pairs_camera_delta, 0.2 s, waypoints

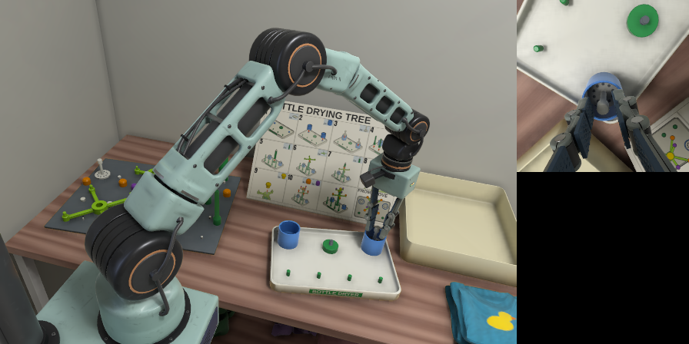R 295 133 983, -5 83 56, -72 -41 56, 26. Base. Camera 747, 5 -82 -57

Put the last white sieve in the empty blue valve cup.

position x=+0 y=-12 z=-8 rotation rx=+0.0 ry=-0.3 rz=+0.3 | base forward=+0 left=+0 turn_left=+0.0
